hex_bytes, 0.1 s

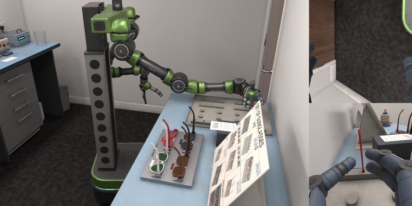R 485 651 1276, -26 1 -96, -96 -1 26, 14, tips 0 -16 145, 12 15 146, -12 15 146. L -27 955 2010, 51 84 -17, -82 53 21, 126, tips 0 75 145, 12 -74 147, -12 -74 147. Base. Camera 1652, -1 44 90, 100 2 0

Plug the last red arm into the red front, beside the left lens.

7E780085F800800800E3B8008008008008008008008008008048007FF800800800000800800800800800800800800800800800800
